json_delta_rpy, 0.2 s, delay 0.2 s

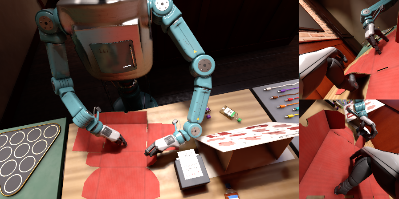R 470 -41 13, 1 1 -100, 47 88 1, 71, tips 15 -13 122, 16 102 125, 6 44 75. L 570 133 57, 28 -61 -74, -31 68 -67, 30, tips 15 -16 107, 16 -78 107, 6 -44 74. Base. Camera 785 152 808, -57 0 -82, 8 100 -6

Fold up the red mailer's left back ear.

{"right": {"grip": 0.59}, "left": {"grip": 0.32}}
